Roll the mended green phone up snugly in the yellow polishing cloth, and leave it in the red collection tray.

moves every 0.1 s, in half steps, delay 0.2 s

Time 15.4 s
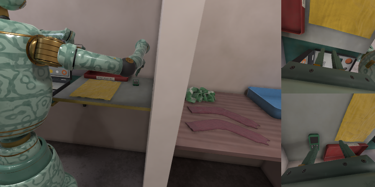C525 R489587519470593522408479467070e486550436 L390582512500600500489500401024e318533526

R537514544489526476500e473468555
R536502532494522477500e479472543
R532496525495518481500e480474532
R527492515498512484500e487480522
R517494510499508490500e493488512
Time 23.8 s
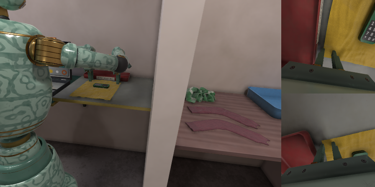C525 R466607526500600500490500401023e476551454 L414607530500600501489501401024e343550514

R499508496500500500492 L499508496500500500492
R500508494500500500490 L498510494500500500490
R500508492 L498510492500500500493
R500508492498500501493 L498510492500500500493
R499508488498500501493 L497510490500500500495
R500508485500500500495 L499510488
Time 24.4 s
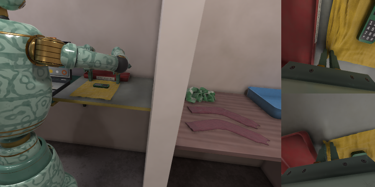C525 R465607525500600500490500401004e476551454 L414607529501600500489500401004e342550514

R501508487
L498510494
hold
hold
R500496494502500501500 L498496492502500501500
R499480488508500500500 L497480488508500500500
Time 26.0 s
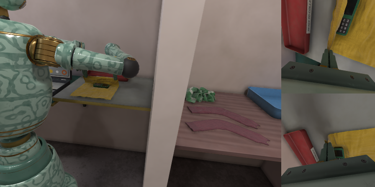C525 R463593506504594534490534406001e491547421 L412593510505594534490534407002e341538517

R497540474527500499500 L497540474524500498500
R498532486520500499522 L498532486518500497522
R498518494 L498520494510500499500
hold
hold
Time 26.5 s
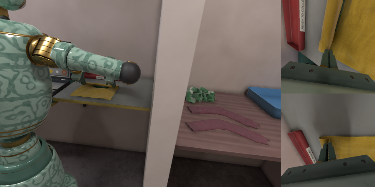C525 R463602497506583555491555417019e492546403 L411602501507583555491555417007e349538512

hold
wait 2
R498492494 L498492494e500502500
R498482486 L498484486498500501500
R496476472494498500500 L496476472494500500500
R495476460486498502500 L498474461486500502500
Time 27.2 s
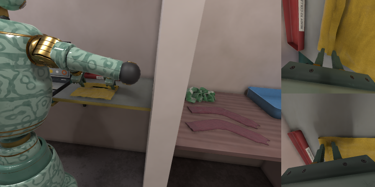C525 R463603496506583556491556418023e492546402 L411602501506582556491557418024e350538511

R493484452476500502500 L499482452478500502500
R494494446469502502500 L502492448470500504500
R493498444466500503500 L502498446466500503500
R492498442464500504500 L501500444466500503500
R492500442464500504500 L499500444466500503500
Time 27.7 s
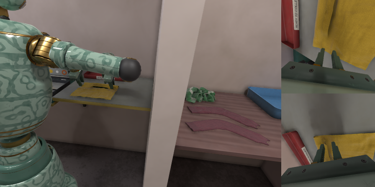C525 R461598486505590543490543410023e492541398 L411598490505590543490543410024e350536511

R494500441464500504500 L501498444466500503500e498528499
R495500443466500503500 L502498448466500505500
R494498448468500505500 L501498450468500505500
R495498460474500503500 L500498461476500502500
R496498472482500501500 L499498475484500500500
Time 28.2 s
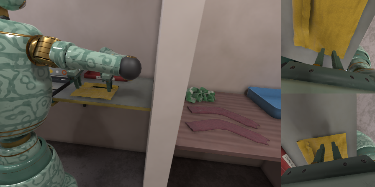C525 R460598471502599514489514402023e492540399 L411598476502599513489513401024e350541511

L499500488
R498500494496500501500
hold
hold
hold
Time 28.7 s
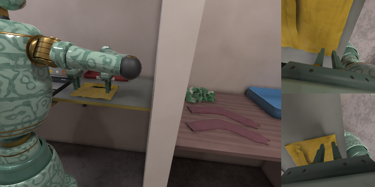C525 R459597465500600500489500401023e493540401 L411597470501600500489500401024e349544510

hold
hold
R498500501
hold
R500500500
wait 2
R498508494 L494508493
R497518490 L486518487
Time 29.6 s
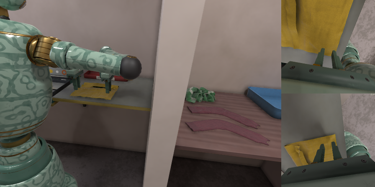C525 R459598465500600500489500401023e493540401 L411597470501600500489500401024e349544510

R496528486 L480528481
R496532486 L480534479499500502500
R497532490 L486532485
R499528496 L494528493
R499522498 L497522497
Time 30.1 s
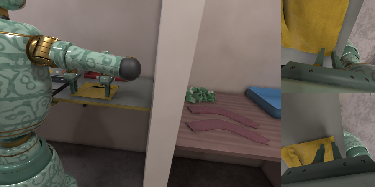C525 R459604462500600500489500401023e492541399 L408604466500600500489500401024e349547510

R500514500502500499495 L498516501500500500494e497518497
R501508502 L499510502e496514499
R502508506500500500491 L500510506500500500491e496512499
R503508510500500500491 L500510508500500500491
R503508510500500500495 L501510510500500500495
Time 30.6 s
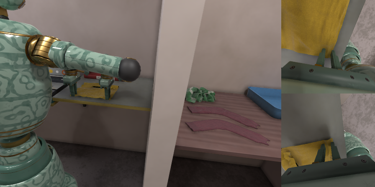C525 R459607462500600500489500401010e492542399 L407607466500600500489500401010e348551510

R501508512500500500495 L502510514
R502508514 L501510518
R501508512
L501510510
hold
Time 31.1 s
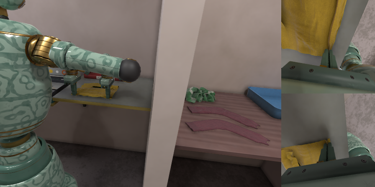C525 R459607465500600500489500401002e492543401 L407607468500600500489500401002e347551510

hold
R502496508 L501498510
R504480514 L503482518
R505454526 L503454526
R503432532 L503432534
R504428546 L504426546
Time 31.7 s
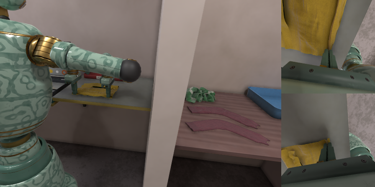C525 R459606466500600500489500401002e492543402 L408606470500600500489500401002e346550511

R508432558 L506430561e486458516
R506440569 L507438571e483466515
R506446577 L507446579e481470515
R508456583e491490579 L509456585502498499500e483476513
R509468587 L510466589e486486510
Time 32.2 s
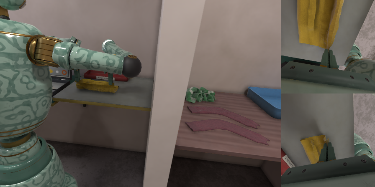C525 R461589479500600500489500401002e492542415 L409588483500600499489499401002e343538516

R510478589 L510476589e489494505
R509488587 L508486589
R508502583 L507504585
R509518578 L507520579
R508538568 L507540571
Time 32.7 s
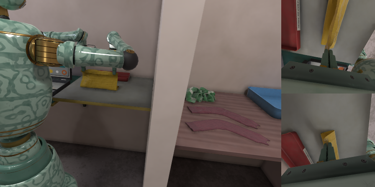C525 R463581502500600499489499401002e488540435 L412580506500600500490500401002e340535518

R508554558 L506554561
R506566546 L504566546
R505572534 L505572534
R503568520 L503568520
R501558512 L501558510
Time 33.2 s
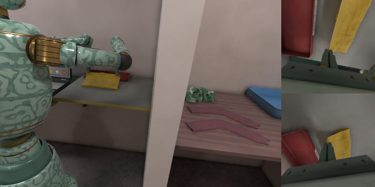C525 R465591519500600499489499401002e480547449 L413591524500600499490499401002e341542516

R501542504 L499542504
R500526500502500499522 L500526500502500499522
R499512498 L499512498
hold
L500500500
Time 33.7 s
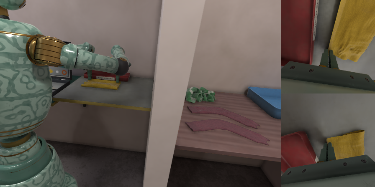C525 R465604522500600500489500401002e477554451 L414604527500600500490500401019e342550514

R500498500
hold
hold
hold
R499488498 L499488498
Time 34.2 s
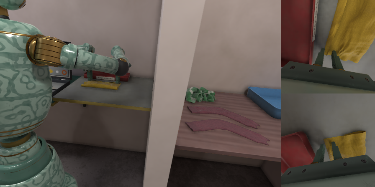C525 R465605522500600500490500401024e477555451 L414604527500600500490500401024e342550514

R497476497 L497476497
R487466491 L486458487
R474464482500500500510 L471448477500500500507
R457472470 L452446459
R441484460500500500527 L433448444498500501514
R430490455 L422450434
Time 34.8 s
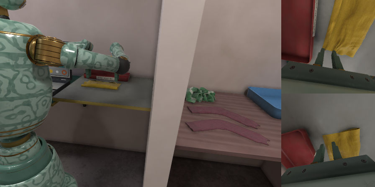C525 R463599520500600500490500401024e479551450 L411597525500600500490500401030e338547517

R427494452498500501540 L417452431499500502513
R427496453499500502539 L417454431e440462523
R434498456499500502525 L424458436499500502513
R449498464 L441468450
R467498478 L462478467
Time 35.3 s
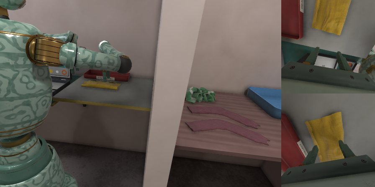C525 R446596510500600501490501401068e481550446 L392584509501600501490501401057e321538525

R485498490 L481490482
L494496493
hold
hold
R498512501
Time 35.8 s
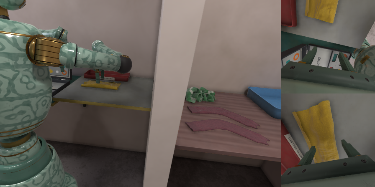C525 R438596504500600500489500401085e481549447 L384579502500600501489501401070e315532527

R499528502499502498500
R499540502
R500540500
R500534500
R500524500e496524495
